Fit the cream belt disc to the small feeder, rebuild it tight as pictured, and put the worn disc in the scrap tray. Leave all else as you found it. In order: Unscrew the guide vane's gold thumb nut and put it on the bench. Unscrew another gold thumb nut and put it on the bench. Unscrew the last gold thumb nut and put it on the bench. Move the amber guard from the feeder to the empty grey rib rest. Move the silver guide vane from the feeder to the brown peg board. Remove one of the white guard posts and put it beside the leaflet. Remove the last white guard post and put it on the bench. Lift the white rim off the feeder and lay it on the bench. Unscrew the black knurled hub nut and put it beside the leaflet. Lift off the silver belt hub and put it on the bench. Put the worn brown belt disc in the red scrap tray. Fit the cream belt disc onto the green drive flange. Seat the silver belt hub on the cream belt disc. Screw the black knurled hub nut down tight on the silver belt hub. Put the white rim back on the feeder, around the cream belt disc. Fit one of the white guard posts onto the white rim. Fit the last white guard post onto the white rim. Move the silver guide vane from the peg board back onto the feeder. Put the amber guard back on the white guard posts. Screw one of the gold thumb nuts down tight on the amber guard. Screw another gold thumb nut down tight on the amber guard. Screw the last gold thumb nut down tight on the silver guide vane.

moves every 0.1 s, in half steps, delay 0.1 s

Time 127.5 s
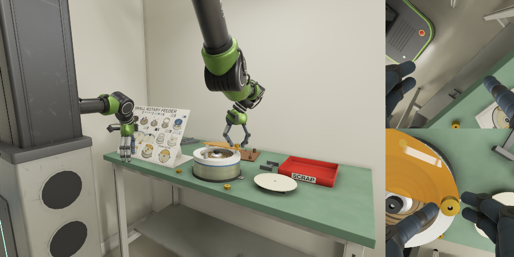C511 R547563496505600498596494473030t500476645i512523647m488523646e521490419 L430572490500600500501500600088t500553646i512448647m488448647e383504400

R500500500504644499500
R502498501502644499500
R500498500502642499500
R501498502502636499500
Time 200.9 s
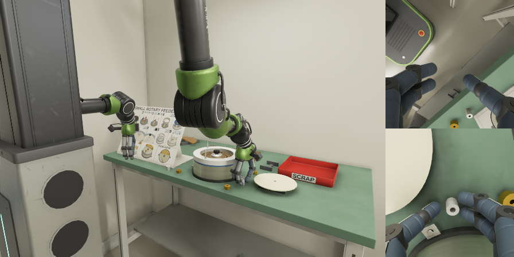C511 R548593467494600496415493447030t500476646i512523647m488523647e501510385 L431572491500600500501500600034t500526645i512475647m488475647e384504401

Rt500473499i500528499m500528499
Rt500480499i500520499m500519499
Rt500487499
Rt500495500
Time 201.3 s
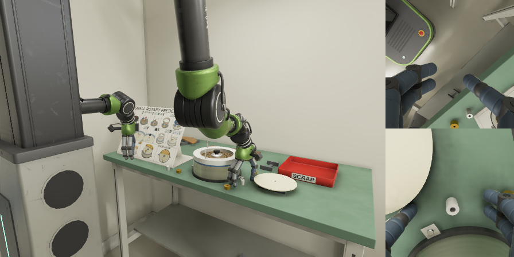C511 R548593467494600496415493447092t500445646i512554647m488555647e501510385 L431572491500600500501500600034t500526645i512475647m488475647e384504401

Rt500499500
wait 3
R499494498
R499478498
R499458498
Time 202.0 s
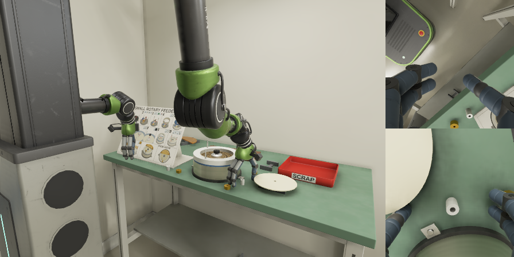C511 R548592467494600496415493447100t500440645i512558646m488558646e501510385 L431572491500600500501500600034t500526645i512475647m488475647e384504401

R501438498
R501422498
R501408498
R498400499
